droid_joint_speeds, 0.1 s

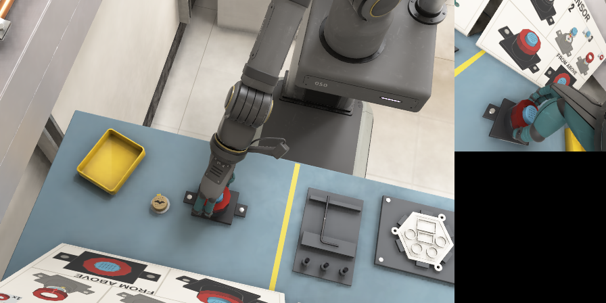R joints 55 27 34 107 -39 17 27, 514 -198 46, -1 0 -100, 93 -37 -1, 48, tips 11 8 104, 18 68 105, 3 69 105. Torso joints 481. Base. Camera 815 -124 929, -41 -8 -91, -24 97 2

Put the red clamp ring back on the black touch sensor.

[-1.07, 0.13, -0.68, -0.29, -0.69, 1.17, 2.52, 0.58, 0.000, 0.000, 0.000, 0.000, 0.000, 0.000, 0.000, 0.000, 0.000, 0.001, 0.000, 0.000, 0.00]
